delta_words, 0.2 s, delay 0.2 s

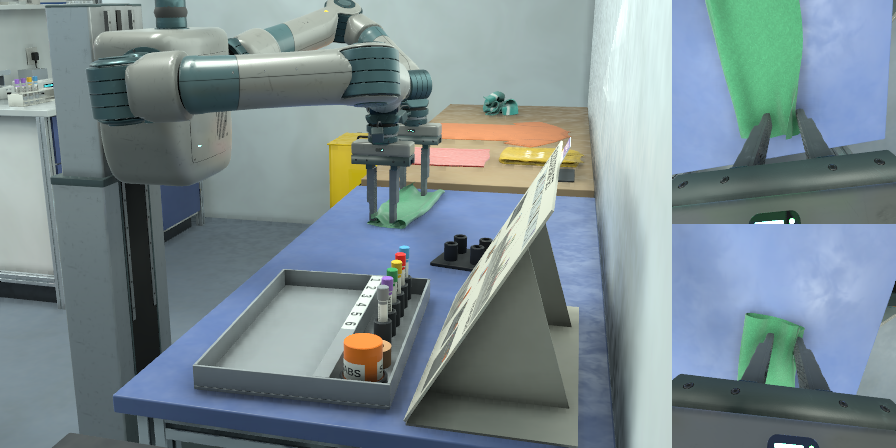R 97 458 1688, 0 100 0, -94 0 33, 33. L 186 458 1937, 0 100 0, -94 0 33, 41. Base. Camera 472, 0 27 96, 100 1 0

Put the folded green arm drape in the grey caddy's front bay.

R right 3 down 1 near 1 tipaway 0 close 20 L right 3 down 1 near 1 tipaway 0 close 20 B500500500
